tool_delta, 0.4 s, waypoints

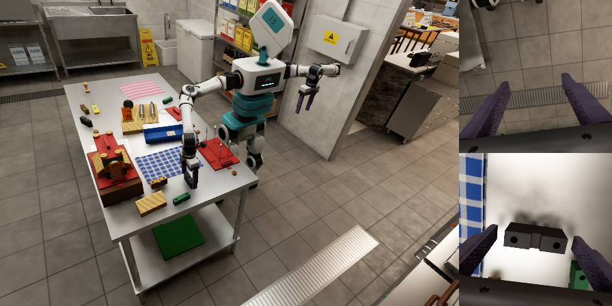R -116 970 940, 0 100 0, 54 0 -84, 116. L 536 742 1385, 0 100 0, 83 0 55, 80. Base. Camera 1005, 6 63 77, 99 -10 0

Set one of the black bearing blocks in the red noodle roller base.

R501500500500500500441 L500500500
